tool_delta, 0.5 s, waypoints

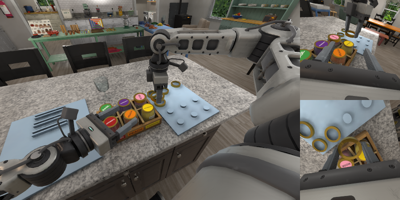R 32 308 378, 0 100 0, 10 0 -99, 59. L -84 285 246, 63 14 77, 77 0 -63, 77. Base. Head -35 42. Camera 425, 0 66 75, 100 0 0

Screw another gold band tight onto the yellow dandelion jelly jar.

R470527500500499458487 L500500500499500500500 B500500500
